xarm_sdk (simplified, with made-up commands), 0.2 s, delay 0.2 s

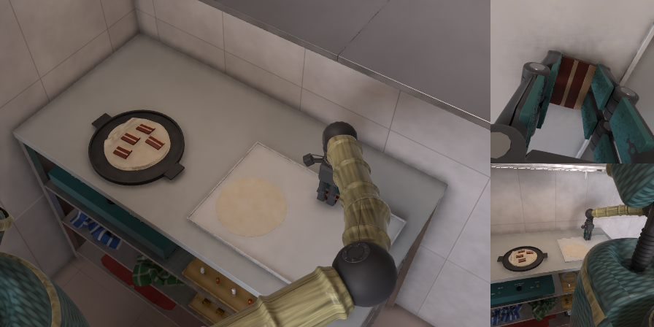R 886 -266 26, 0 0 -100, 100 3 0, 32. Camera -17 -600 1340, 51 35 -78, 55 -83 -1
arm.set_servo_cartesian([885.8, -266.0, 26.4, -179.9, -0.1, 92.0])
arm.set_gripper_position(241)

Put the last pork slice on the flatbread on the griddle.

arm.set_servo_cartesian([883.7, -263.8, 41.8, -179.6, -0.3, 91.9])
arm.set_gripper_position(230)
